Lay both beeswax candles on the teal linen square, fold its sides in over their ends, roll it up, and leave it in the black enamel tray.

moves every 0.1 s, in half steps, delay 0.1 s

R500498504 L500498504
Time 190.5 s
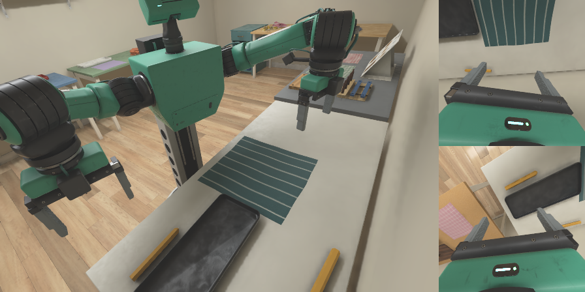C537 R437582313499600500578500563110e354546352 L558581378501600500578499562110e587540466

R500492504 L500494504
R500482504e504482498 L500482504e498486496
R500466504e504466498 L500466504e500470496
R500452504e506454498 L500452504e498458496
R500448504e508456498 L500450504e498458496
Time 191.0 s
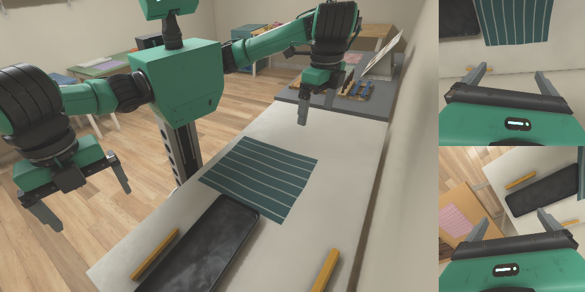C537 R437577314499600501578500563110e354543352 L558576378501600500578499562110e587536466

R500450504e508456498 L500450504e498460494
R500456502e506456498 L500456502e498462496
R500460502e506460498 L500462502e500464496
R500458504e506460496 L500460504e500464496
R500458504e504458498 L500458504e500462496
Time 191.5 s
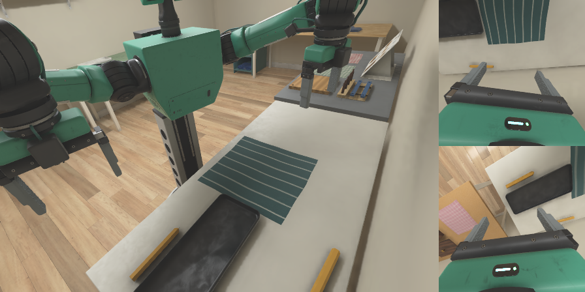C537 R437565313499600501578500563110e354531352 L558564378501600500578499562110e587525466

R500458504e504458498 L500460504e500462496
R500460504e504456498 L500462504e500462496
R500470504e502460498 L500470504e502466496
R500486504 Le500484496
hold
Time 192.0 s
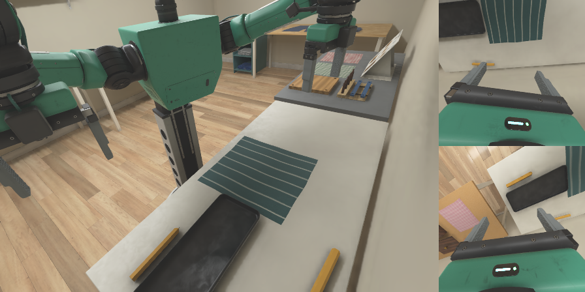C537 R437556314499600501578500563110e354520352 L558555378501600500578499562110e587514466

hold
hold
L500496504
B500500501
B498499509
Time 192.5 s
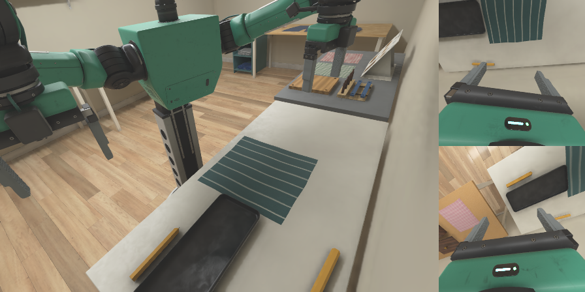C537 R437556313499600501578500563110e354520352 L558555378501600500578499562110e587513466

B494498525
B491496543
R502494508 B488494555
B487494558
B488495554
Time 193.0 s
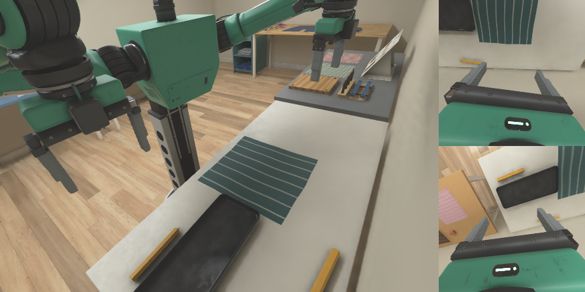C537 R457556316499600500568500573110e366520344 L568555397500600501569499572110e585513484

B491496542
B495497526
hold
hold
hold
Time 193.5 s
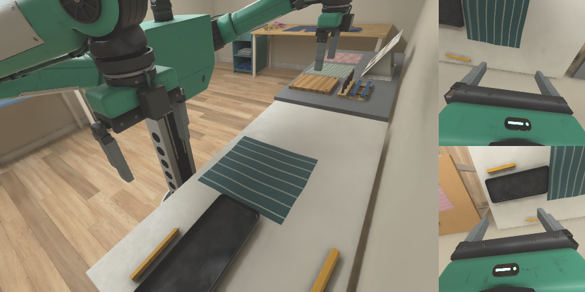C537 R471556320499600500560500580110e382520337 L573555412500600500561499579110e580513504

hold
hold
R492518508 L495516522
R484542511500504500500 L492540540
R479562515500522500500 L490558556500504500500
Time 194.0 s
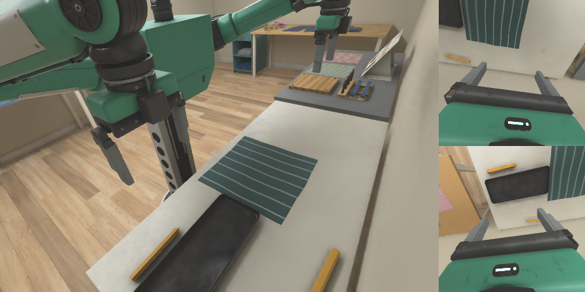C537 R470559320499600500560500580110e381521337 L572558415501600501561499579110e580514506

R473572519500540500496 L487568569500508500495
R469582521500550500500 L485576579500510500500e519536567
R467590523500554500486 L484582583500510500483e515536569
R465596524500556500500 L484584583500512500500
R465596522500554500487 L484584583500512502483
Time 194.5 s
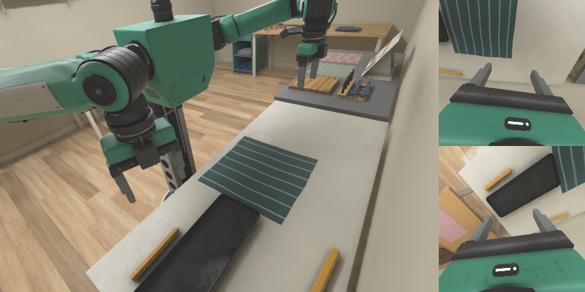C537 R462581325499600500587500549092e371532338 L569578434501600500567499574088e586523523

R467596521500554500500 L484584583500512502500
R467596521500554500487 L484586585500512500483
R465596524498554500500 L484586585500512500500e497542572
R465592522498554498486 L486582583500512500483e493536570
R467590519500556498500 L485578579500512500500e489534565
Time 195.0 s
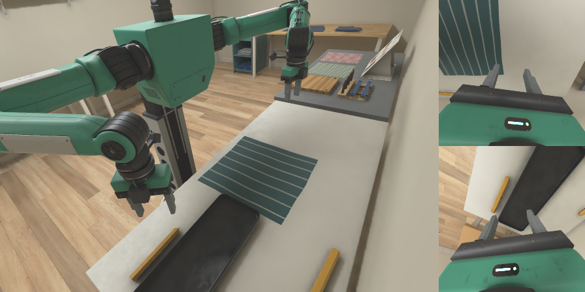C537 R453608330499600500600501500056e362543342 L564601455501600500575500566044e587536544

R469584519500556500500 L485574573500512500497
R473576517500554500500 L487564565500512500500
R477566515500552500500 L488556557500512502500
R477558515498544500500 L492548548500510500500
R481548513498532500497 L494538540500508500500
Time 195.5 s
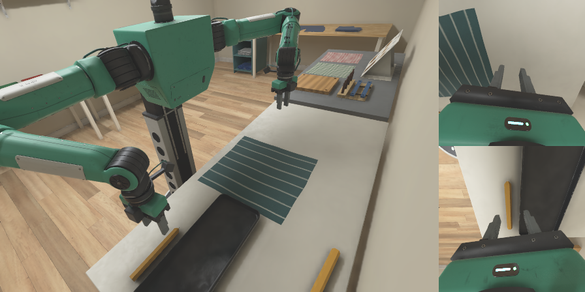C537 R446630334499600500587501451053e357548345 L561620473500600499582500557034e583545561

R488526509500518498500 L495522524
R496508502
R498498500500500500500
hold
hold
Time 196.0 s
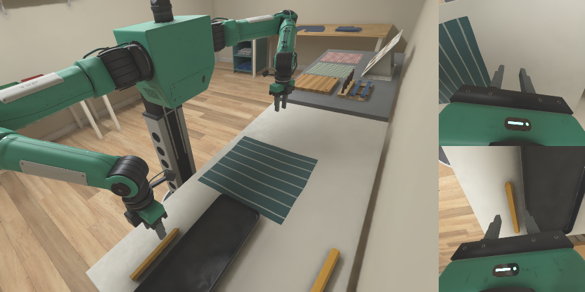C537 R444635336500600500581500442050e356549346 L560624477500600499584500554034e581547566

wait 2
L498498502
R500498502
L498498504
L498498504
hold
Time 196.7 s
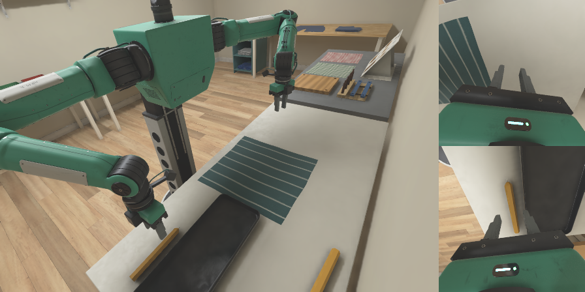C537 R444635336500600500581500442050e356549346 L560624477500600499584500555034e581547566

hold
R490518494500500500495
R481540487500500500489
R481556485
R483562487
R488556491498500500500e519504487
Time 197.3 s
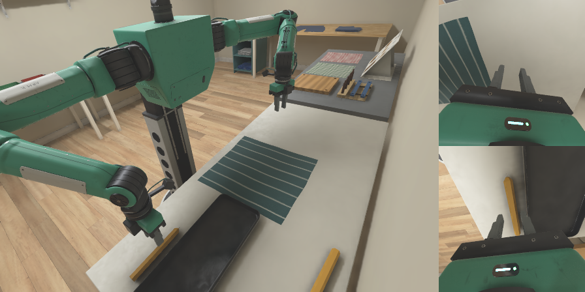C537 R442641334500600500581500442039e357549345 L560624477500600499584500555034e581547566

R492548496
R496538500
R498530502
R500516502
hold
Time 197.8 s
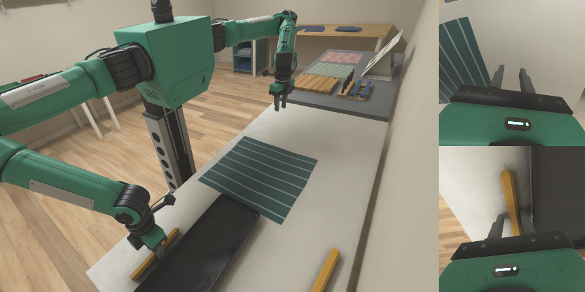C537 R440654332500600500581500442039e362550342 L560624477500600499584500555034e581548566

hold
R500500502500502500479
hold
hold
R500500500500500498493
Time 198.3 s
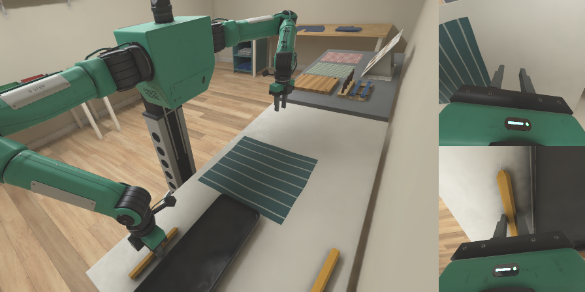C537 R440656332499600500581501441022e362550342 L560624477500600499584500555034e581548566

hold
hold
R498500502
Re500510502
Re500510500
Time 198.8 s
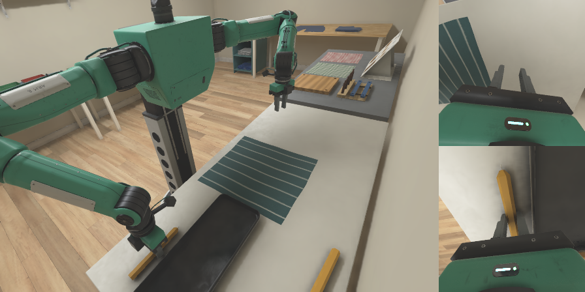C537 R440656332500600500581500441021e362550342 L560624477500600499584500555034e581548566

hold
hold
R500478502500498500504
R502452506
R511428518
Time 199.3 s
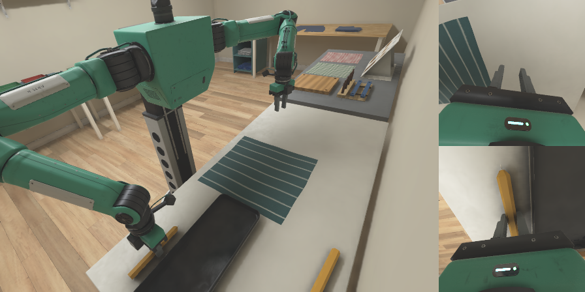C537 R440653332500600500581500442021e361550343 L560624477500600500584500555034e581548566

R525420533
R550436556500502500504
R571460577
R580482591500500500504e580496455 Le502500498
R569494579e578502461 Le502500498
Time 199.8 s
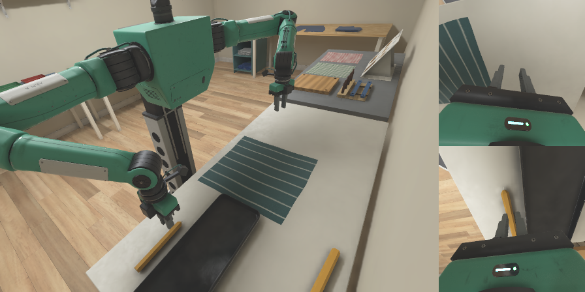C537 R452637345500600499581500441016e363549341 L560624477500600499584500555034e581548566

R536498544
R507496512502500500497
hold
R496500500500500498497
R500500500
